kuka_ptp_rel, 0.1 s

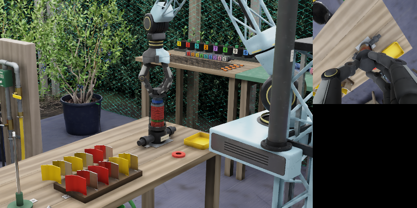R joints -26 26 -30 108 16 51 115, 668 23 247, -1 0 -100, -60 -80 0, 39, tips 0 -25 175, 30 17 176, 0 37 179, -30 14 175. Torso joints 513. Camera -770 1302 745, 72 -64 -28, -66 -75 0

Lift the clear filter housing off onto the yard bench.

PTP_REL {A1 1.62, A2 -0.51, A3 2.13, A4 0.23, A5 -1.27, A6 -0.35, A7 -8.60}
GRIP(24.0)
